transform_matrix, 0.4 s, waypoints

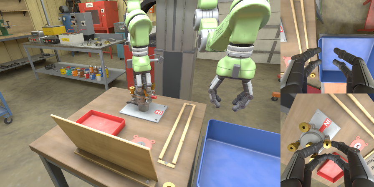R 457 25 956, 0 0 -100, 77 64 0, 16, tips 19 -16 146, 18 16 146, -18 6 142, -18 -6 142. L 482 336 980, 0 0 -100, 0 100 0, 32, tips 18 24 146, 18 -24 146, -18 -24 146, -18 24 146. Base. Camera 975 296 1251, -78 -42 -47, -45 89 -5
right matrix: -0.636 0.771 -0.003 0.457 0.771 0.636 -0.002 0.025 0.001 -0.004 -1.000 0.956; gripper: 0.016; thumb: 0.019 -0.016 0.146; index: 0.018 0.016 0.146; middle: -0.018 0.006 0.142; ring: -0.018 -0.006 0.142
left matrix: -1.000 0.004 0.001 0.482 0.004 1.000 0.000 0.336 -0.001 0.000 -1.000 0.980; gripper: 0.032; thumb: 0.018 0.024 0.146; index: 0.018 -0.024 0.146; middle: -0.018 -0.024 0.146; ring: -0.018 0.024 0.146
base: 0.000 0.000 0.000

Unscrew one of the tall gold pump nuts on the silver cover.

right matrix: -0.999 -0.053 0.003 0.462 -0.053 0.999 -0.002 0.041 -0.003 -0.002 -1.000 0.956; gripper: 0.001; thumb: 0.018 0.000 0.139; index: 0.018 -0.008 0.135; middle: -0.018 -0.006 0.136; ring: -0.018 0.006 0.136
left matrix: -1.000 0.004 0.000 0.483 0.004 1.000 0.000 0.337 0.000 0.000 -1.000 0.981
